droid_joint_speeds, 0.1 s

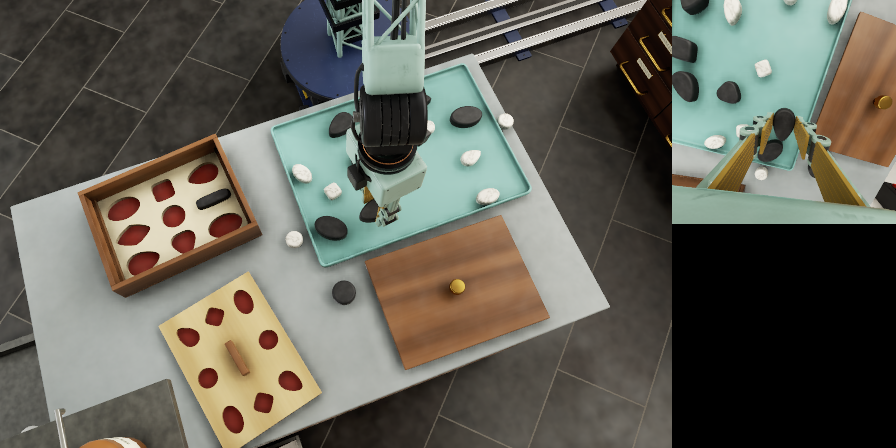R joints 18 49 88 0 43 65, 860 -274 81, 0 -1 -100, 99 13 0, 43. Torso joints 155. Camera 1200 -471 1083, -31 10 -94, 35 94 -2

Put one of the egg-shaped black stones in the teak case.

[0.20, -0.07, 0.03, -0.13, 0.15, -0.03, 0.78, 0.000]
